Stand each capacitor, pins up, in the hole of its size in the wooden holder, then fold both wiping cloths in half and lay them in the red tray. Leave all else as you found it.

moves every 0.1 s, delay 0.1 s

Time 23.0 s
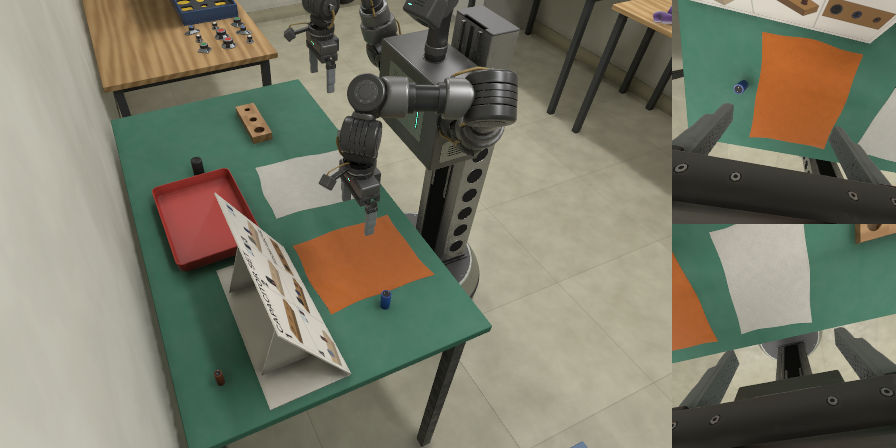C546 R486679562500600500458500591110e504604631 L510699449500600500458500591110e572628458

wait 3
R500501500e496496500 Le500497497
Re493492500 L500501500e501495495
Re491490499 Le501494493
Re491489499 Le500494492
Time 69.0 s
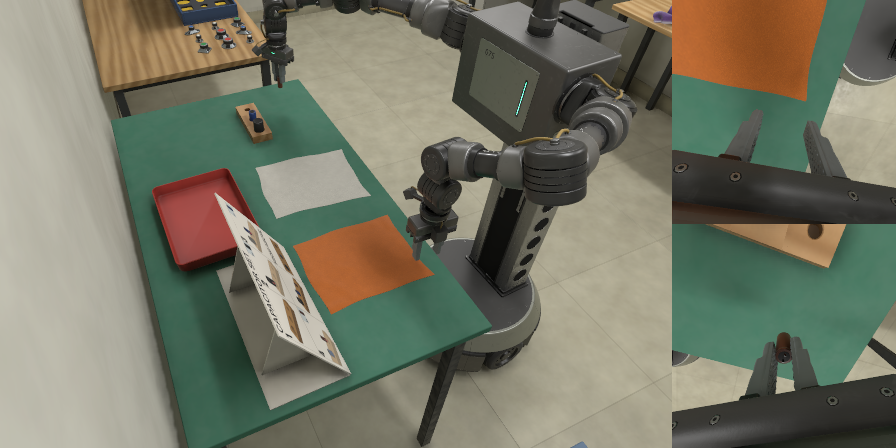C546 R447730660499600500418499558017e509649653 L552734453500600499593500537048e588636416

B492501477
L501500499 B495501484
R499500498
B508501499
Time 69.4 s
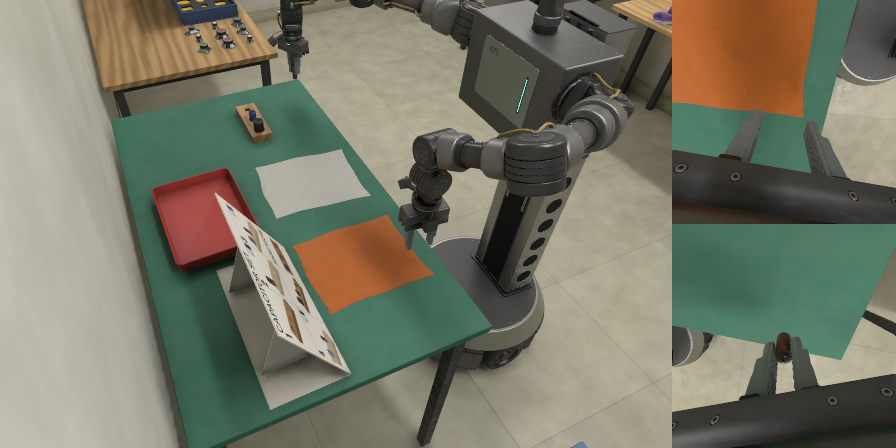C546 R456730671499600500422499562017e515649659 L550734459500600499595500531048e585636419

R499500498 B521501504
B536501504
B547501503
R497502499500500499500 L497502499 B556500506
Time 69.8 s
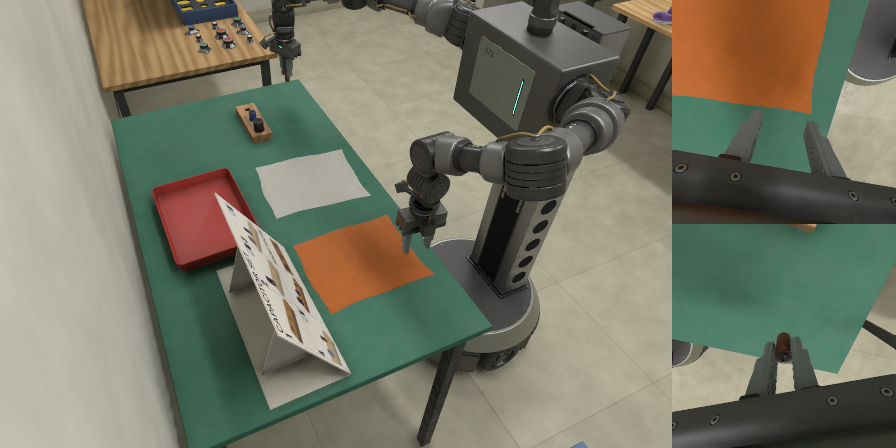C546 R443730660499600500420499560017e499649649 L544734452500600500594500534048e577636411

B560500509
B560500510
B556500512
R501499500 B548500509
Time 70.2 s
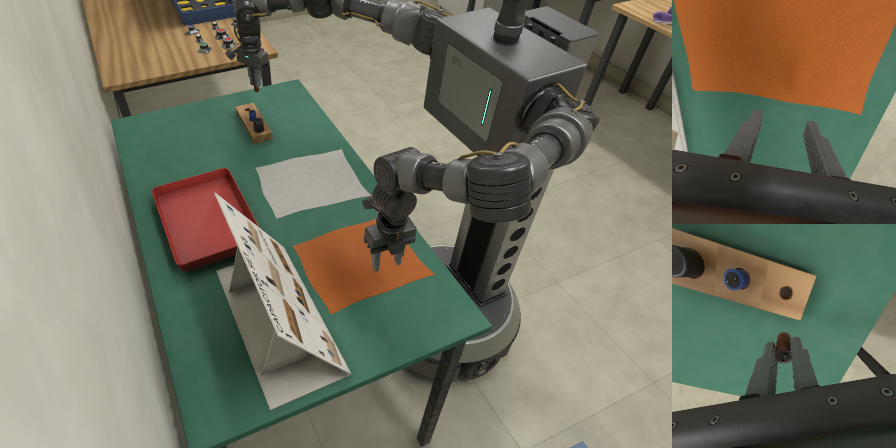C546 R416730642500600500418500557017e472649632 L524734437500600500592500538048e560636398

B537500507
B524499504
hold
hold
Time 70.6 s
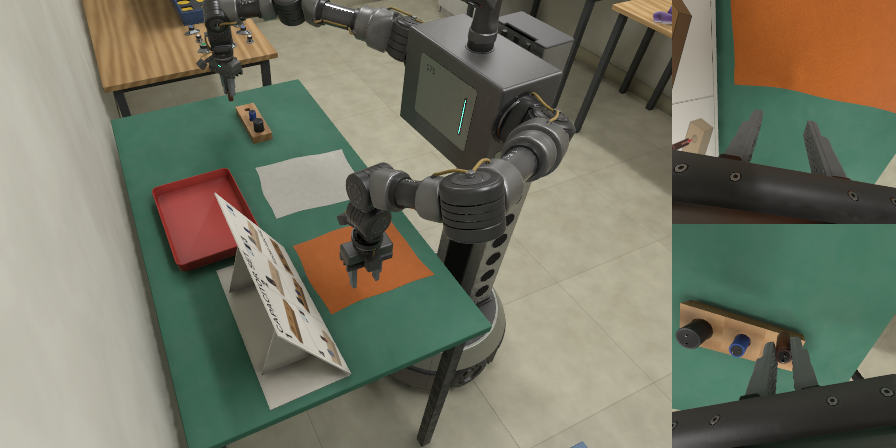C546 R401731631500600501416500555017e461649625 L514735429501600500592499540048e552636392

hold
hold
hold
hold
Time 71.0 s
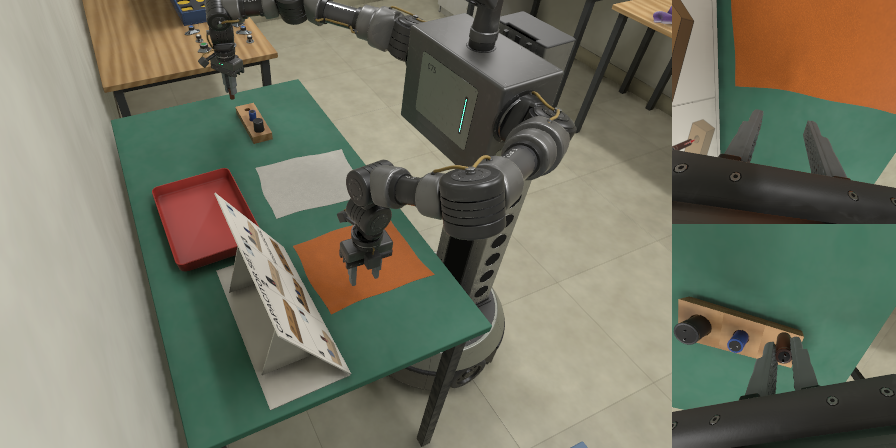C546 R402730632500600500417500555017e462649625 L515734430500600500592500540048e553636392

hold
hold
hold
hold
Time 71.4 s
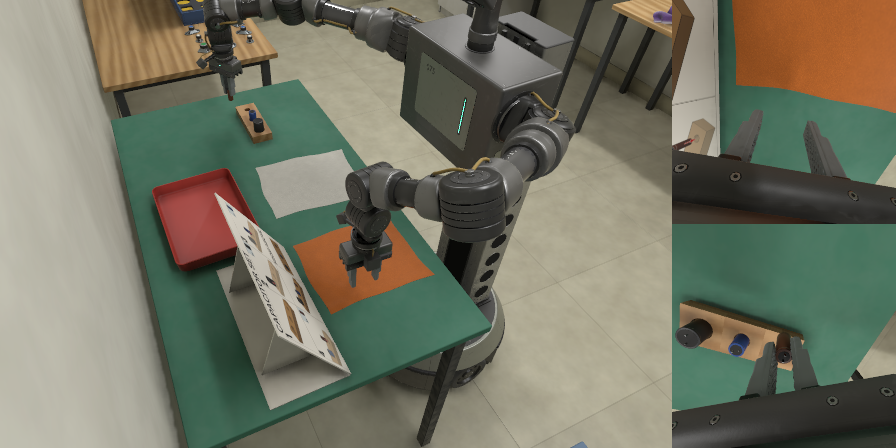C546 R402730631500600500416500555017e461649625 L515734429500600500592500540048e553636392

hold
R508505505 L506501509500499500500 B500500500
R516511511 L513501520
R525520518 L520504532500498500500
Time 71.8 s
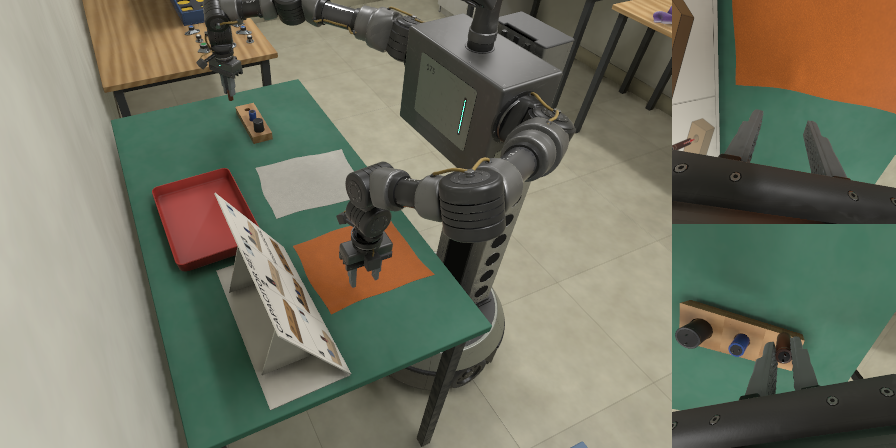C546 R403732632500600501416500555017e464649629 L516735431500600500591500541048e552637393

R528526521 L523507539500497500500
R523525516 L521514534500497500500
R512519508 L515518524501498500500
R504509501 L508518512
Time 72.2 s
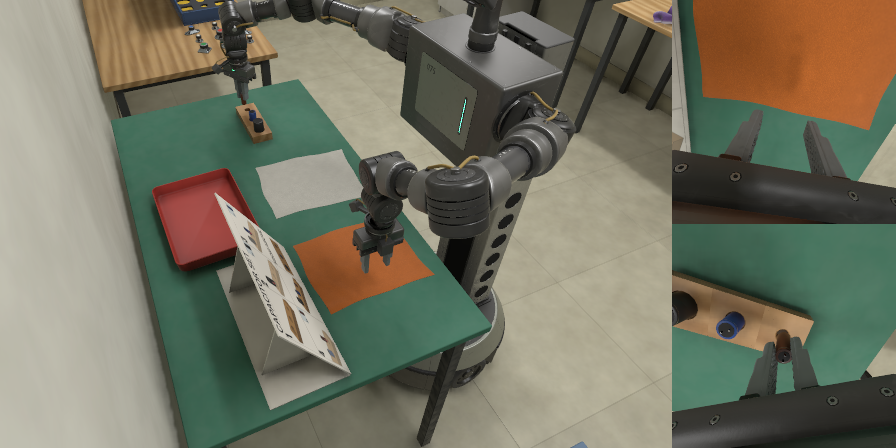C546 R412741639500600500416500555017e471653640 L524738445500600499590500544048e546641397

R501503499 L503514504501499500500
L501508501
R501500501
hold
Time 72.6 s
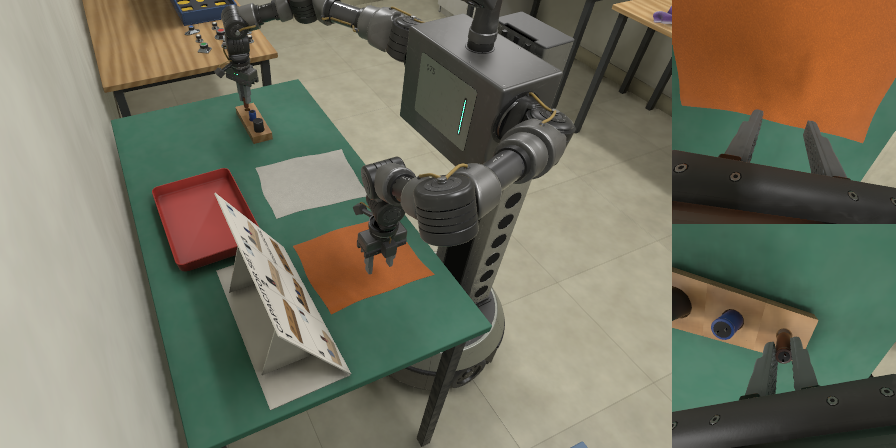C546 R413742639500600500416500555017e471654640 L525743447500600500589500545048e545644397

hold
hold
R500501500
R501504500
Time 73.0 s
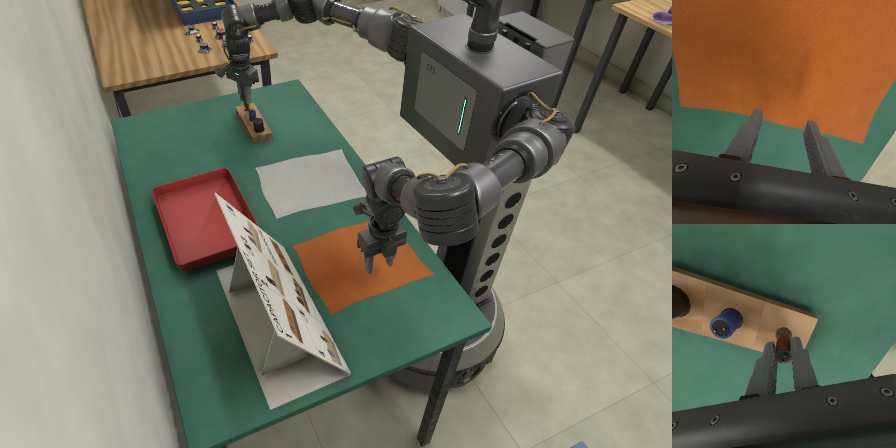C546 R413742639500600500416500555017e471654640 L525743447500600500589500545048e545644397

R501508501
R501511500
R500512500
R500511499
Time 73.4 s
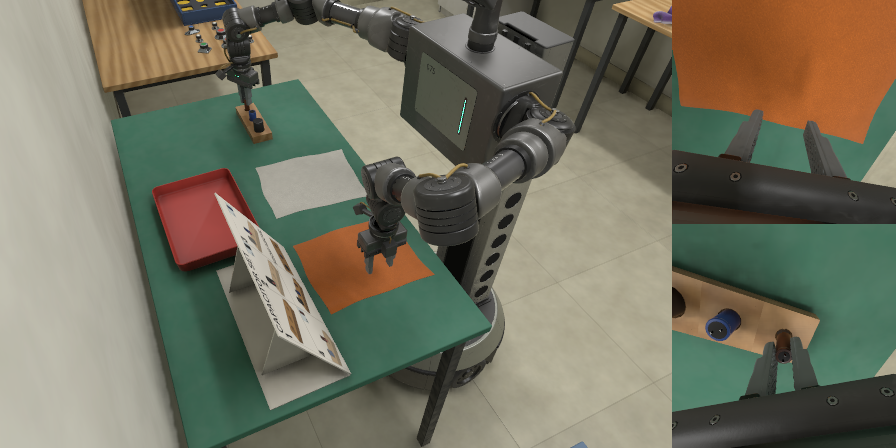C546 R413746640500600500416500555017e470656640 L525743447500600500589500545048e545644397

R500510500
R500508500
hold
hold
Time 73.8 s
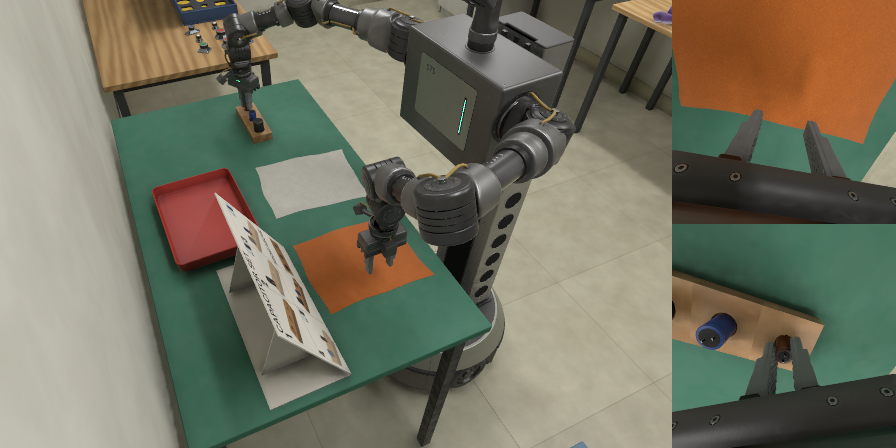C546 R413750640500600500416500555017e470657639 L525743447500600500589500545048e545644397

hold
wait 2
R500500500500500500521
hold
hold
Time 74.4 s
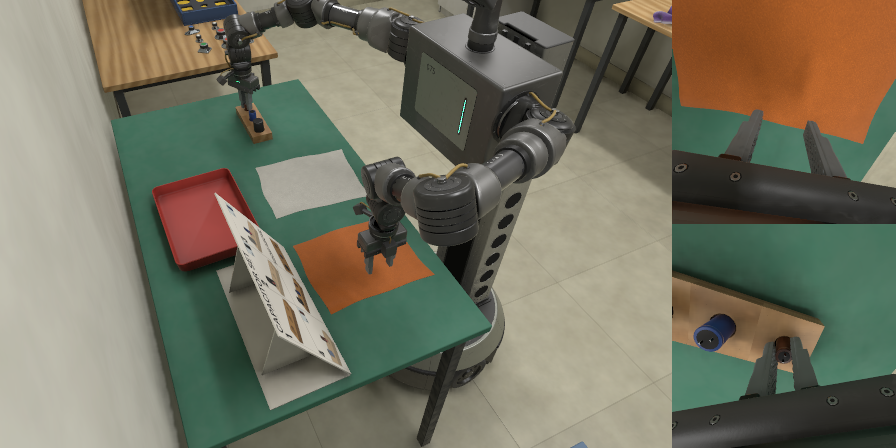C546 R413750639500600500416500555029e470657639 L525743447500600500589500545048e545644397

hold
R500496500
R500489500
R501478499
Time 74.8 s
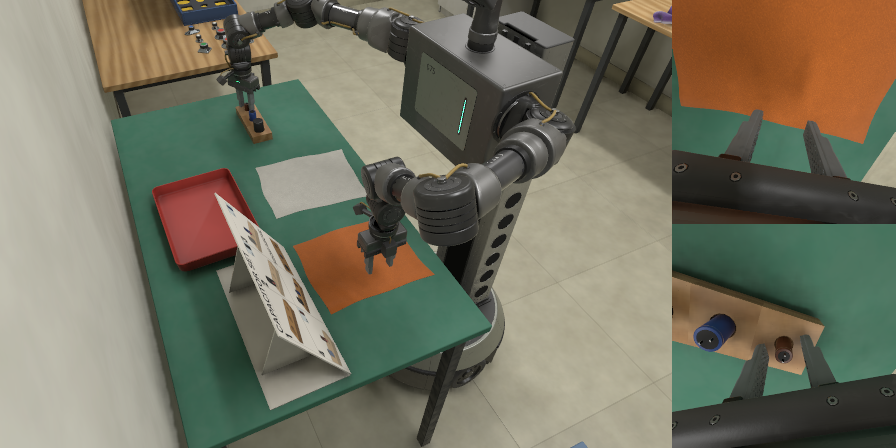C546 R413749640500600500416500555038e470656639 L525743447500600500589500545048e545644397

R502469497
R507468489500498500500
R514474477500495500500
R522484464500492500500e513492513
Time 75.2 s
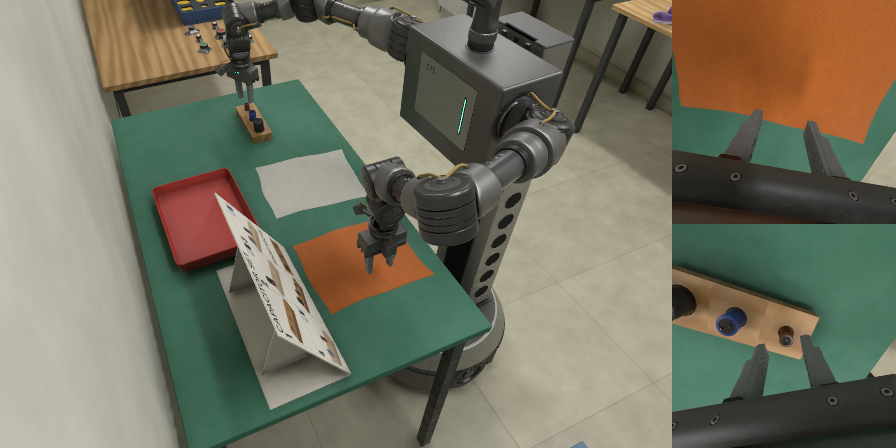C546 R415738637500600500415500553038e473652643 L525743447500600500589500545048e545644397

R527493454500491500500e511494511
R531498447500490499503 Le499496502
R533500444499489499500
R533500444499489499500
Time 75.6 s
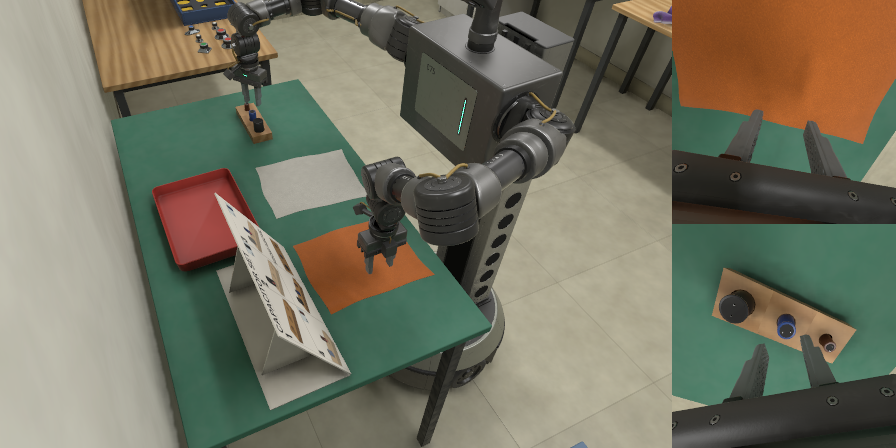C546 R425735619499600501409499542038e476650646 L525743447500600500589500545048e544643398

R533500444499489499500
R533500444500489499500
R533500444500489500500
R533501444499489500500e482491477
